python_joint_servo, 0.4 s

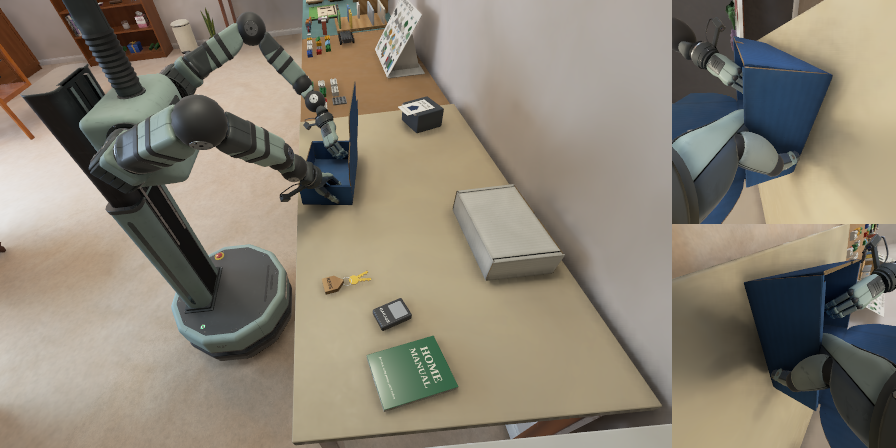R joints 122 22 30 110 9 14 -106, 538 -115 803, 52 -27 -81, 17 96 -21, 4, tips 12 39 103, 17 56 104, 3 55 104, -11 54 102. L joints 118 18 8 92 -31 -11 -113, 572 127 799, 53 -7 -84, 13 99 0, 6, tips 11 -30 103, 17 -48 104, 4 -49 104, -10 -49 102. Torso joints 639. Base. Camera 549 -844 1462, -2 69 -72, 99 -7 -9
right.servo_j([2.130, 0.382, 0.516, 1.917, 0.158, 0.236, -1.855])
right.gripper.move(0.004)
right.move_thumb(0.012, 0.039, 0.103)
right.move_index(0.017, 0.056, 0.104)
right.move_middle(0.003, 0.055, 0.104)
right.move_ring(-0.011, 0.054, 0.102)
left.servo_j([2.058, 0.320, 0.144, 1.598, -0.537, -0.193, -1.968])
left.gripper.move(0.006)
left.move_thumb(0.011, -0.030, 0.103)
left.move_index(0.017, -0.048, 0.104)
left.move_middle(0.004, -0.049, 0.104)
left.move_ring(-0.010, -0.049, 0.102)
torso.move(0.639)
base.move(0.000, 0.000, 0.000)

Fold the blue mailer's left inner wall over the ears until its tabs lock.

right.servo_j([2.140, 0.394, 0.504, 1.913, 0.124, 0.188, -1.929])
right.gripper.move(0.000)
right.move_thumb(0.012, 0.067, 0.085)
right.move_index(0.017, 0.039, 0.098)
right.move_middle(0.004, 0.049, 0.103)
right.move_ring(-0.011, 0.051, 0.101)
left.servo_j([2.111, 0.358, 0.142, 1.739, -0.499, -0.076, -2.007])
left.gripper.move(0.000)
left.move_thumb(0.016, -0.061, 0.087)
left.move_index(0.016, -0.030, 0.096)
left.move_middle(0.003, -0.039, 0.101)
left.move_ring(-0.010, -0.044, 0.100)
